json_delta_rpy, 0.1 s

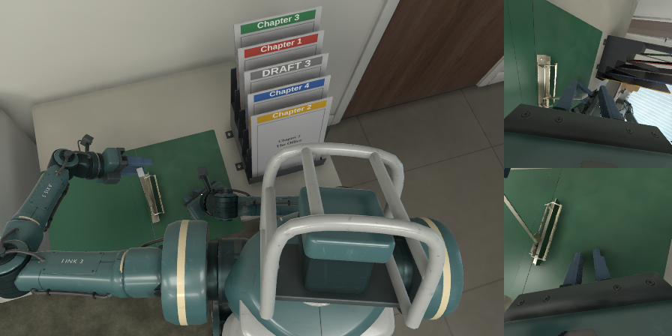R 324 243 18, 38 47 -80, 67 -74 -11, 20. L 374 365 122, 22 -78 -58, 16 -56 81, 40. Base. Camera -75 139 1235, 37 -5 -93, -2 -100 5

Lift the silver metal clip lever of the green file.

{"left": {"position": {"x": -12.4, "y": -3.3, "z": 5.7}, "grip": 0.36}}
